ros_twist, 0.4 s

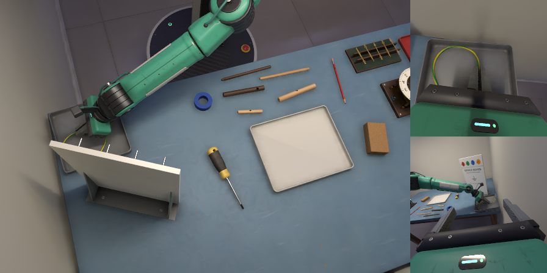R 439 -404 304, 74 65 -18, 66 -75 -4, 110. L 759 -175 23, 36 -57 -74, -84 -54 1, 4. Camera 1024 225 1039, -34 -4 -94, -31 95 7

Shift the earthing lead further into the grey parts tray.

right_twist: {linear: {x: 0.000, y: 0.000, z: 0.000}, angular: {x: 0.00, y: 0.00, z: 0.00}}
right_gripper: {position: 0.110}
left_twist: {linear: {x: 0.008, y: -0.002, z: 0.001}, angular: {x: 0.00, y: 0.00, z: 0.08}}
left_gripper: {position: 0.000}
